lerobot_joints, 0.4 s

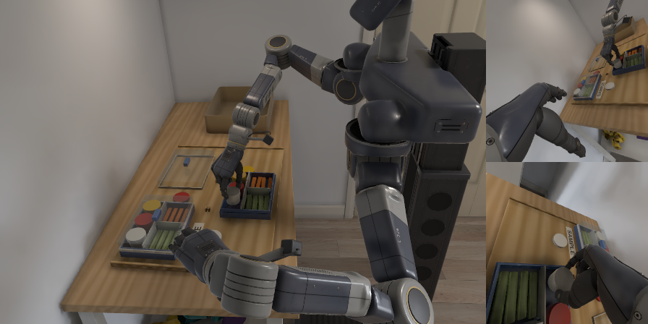R joints 34 98 -111 104 83 -34 15, 446 -25 84, 0 -3 -100, 50 86 -3, 27, tips 15 17 124, 16 74 125, 6 45 63, -10 42 56, -22 42 51. L joints -91 -66 132 79 113 -97 -58, 403 438 248, 26 -31 -91, -59 70 -41, 96, tips 15 12 123, 21 -106 124, 4 -106 125, -13 -107 122, -28 -104 102. Torso joints 541. Base. Camera 230 926 788, 15 -84 -52, -99 -14 -6
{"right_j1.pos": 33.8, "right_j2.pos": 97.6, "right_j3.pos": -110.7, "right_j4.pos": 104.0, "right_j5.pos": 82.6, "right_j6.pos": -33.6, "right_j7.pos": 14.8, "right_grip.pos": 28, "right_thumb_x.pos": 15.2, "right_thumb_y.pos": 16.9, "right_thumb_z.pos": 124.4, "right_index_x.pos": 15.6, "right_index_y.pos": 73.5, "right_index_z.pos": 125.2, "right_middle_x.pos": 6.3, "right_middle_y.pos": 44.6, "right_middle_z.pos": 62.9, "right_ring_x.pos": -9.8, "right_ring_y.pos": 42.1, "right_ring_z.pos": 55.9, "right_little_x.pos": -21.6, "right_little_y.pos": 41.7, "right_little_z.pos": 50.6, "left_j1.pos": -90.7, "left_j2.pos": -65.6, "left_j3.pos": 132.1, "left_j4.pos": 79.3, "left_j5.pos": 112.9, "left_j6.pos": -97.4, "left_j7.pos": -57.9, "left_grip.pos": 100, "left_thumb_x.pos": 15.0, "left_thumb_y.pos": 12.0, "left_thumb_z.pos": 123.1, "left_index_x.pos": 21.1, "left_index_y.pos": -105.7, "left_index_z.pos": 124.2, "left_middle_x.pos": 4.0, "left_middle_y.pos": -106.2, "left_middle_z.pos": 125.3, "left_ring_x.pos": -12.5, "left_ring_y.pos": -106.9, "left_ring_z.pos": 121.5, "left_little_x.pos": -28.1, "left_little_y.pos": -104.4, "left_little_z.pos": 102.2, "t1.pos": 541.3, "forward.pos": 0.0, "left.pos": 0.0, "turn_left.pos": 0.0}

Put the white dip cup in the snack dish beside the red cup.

{"right_j1.pos": 32.7, "right_j2.pos": 94.1, "right_j3.pos": -114.3, "right_j4.pos": 102.3, "right_j5.pos": 77.2, "right_j6.pos": -31.1, "right_j7.pos": 17.1, "right_grip.pos": 13, "right_thumb_x.pos": 16.2, "right_thumb_y.pos": 31.4, "right_thumb_z.pos": 121.8, "right_index_x.pos": 17.1, "right_index_y.pos": 59.2, "right_index_z.pos": 122.3, "right_middle_x.pos": 6.3, "right_middle_y.pos": 44.1, "right_middle_z.pos": 63.5, "right_ring_x.pos": -10.4, "right_ring_y.pos": 41.7, "right_ring_z.pos": 56.5, "right_little_x.pos": -21.1, "right_little_y.pos": 41.3, "right_little_z.pos": 50.9, "left_j1.pos": -90.6, "left_j2.pos": -65.3, "left_j3.pos": 131.9, "left_j4.pos": 79.3, "left_j5.pos": 112.7, "left_j6.pos": -97.4, "left_j7.pos": -58.2, "left_grip.pos": 100, "left_thumb_x.pos": 15.0, "left_thumb_y.pos": 12.0, "left_thumb_z.pos": 123.1, "left_index_x.pos": 21.1, "left_index_y.pos": -105.7, "left_index_z.pos": 124.2, "left_middle_x.pos": 4.0, "left_middle_y.pos": -106.2, "left_middle_z.pos": 125.3, "left_ring_x.pos": -12.5, "left_ring_y.pos": -106.9, "left_ring_z.pos": 121.5, "left_little_x.pos": -28.1, "left_little_y.pos": -104.4, "left_little_z.pos": 102.2, "t1.pos": 543.6, "forward.pos": 0.0, "left.pos": 0.0, "turn_left.pos": 0.0}
